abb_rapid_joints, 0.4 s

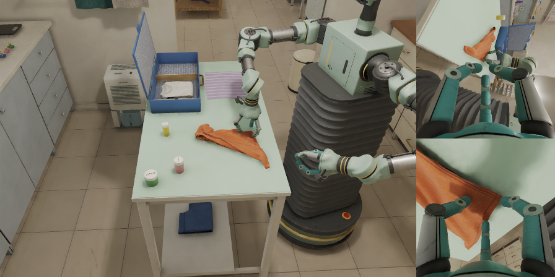R joints 90 12 -105 90 -117 89 62, 491 -2 880, 0 0 -100, -98 18 0, 60, tips 0 -38 147, 33 19 147, -33 19 147. L joints 62 91 -88 114 -22 35 -79, 424 320 983, 50 -78 -37, 60 0 80, 16, tips 0 16 147, 14 -8 147, -13 -8 146. Torso joints 376. Base. Camera 1008 1060 1855, -22 -72 -66, -96 30 -1
T_ROB_R: MoveAbsJ [89.5,11.6,-104.7,89.9,-116.9,89.5,62.3], vmax, fine, tool0;
T_ROB_R: g_MoveTo 60.4;
T_ROB_R: Set_thumb [0.0,-38.4,146.6];
T_ROB_R: Set_index [32.6,19.4,146.5];
T_ROB_R: Set_middle [-33.1,19.1,146.5];
T_ROB_L: MoveAbsJ [62.3,91.0,-88.1,113.9,-22.2,34.5,-78.7], vmax, fine, tool0;
T_ROB_L: g_MoveTo 15.6;
T_ROB_L: Set_thumb [0.0,15.8,146.5];
T_ROB_L: Set_index [13.8,-7.8,146.6];
T_ROB_L: Set_middle [-13.4,-8.0,146.3];
Set_torso [376.0];
Set_base [0.0,0.0,0.0];

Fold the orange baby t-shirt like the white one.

T_ROB_R: MoveAbsJ [87.3,11.1,-105.5,88.7,-118.2,87.7,62.6], vmax, fine, tool0;
T_ROB_R: g_MoveTo 60.2;
T_ROB_R: Set_thumb [0.0,-39.2,145.9];
T_ROB_R: Set_index [32.4,19.3,146.5];
T_ROB_R: Set_middle [-33.0,19.1,146.6];
T_ROB_L: g_MoveTo 15.3;
T_ROB_L: Set_index [14.0,-7.9,146.7];
T_ROB_L: Set_middle [-13.6,-8.1,146.4];
